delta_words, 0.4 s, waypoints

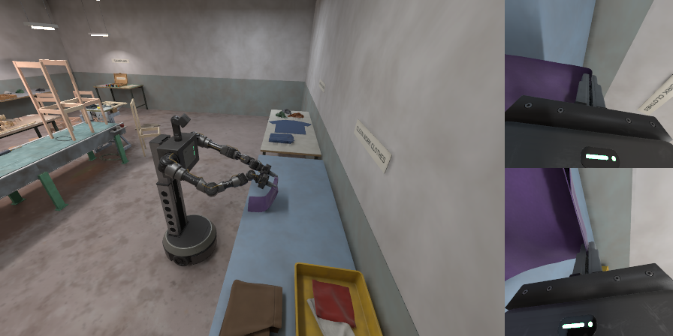R 193 946 1339, 91 38 -15, 37 -93 -6, 2. L 218 947 1491, 89 38 -25, 37 -93 -6, 2. Base. Camera 1180, 1 50 86, 100 -2 0

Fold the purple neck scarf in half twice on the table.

R right 3 up 2 near 1 tipaway 0 close 2 L right 3 up 3 tipaway 0 close 2 B500500500
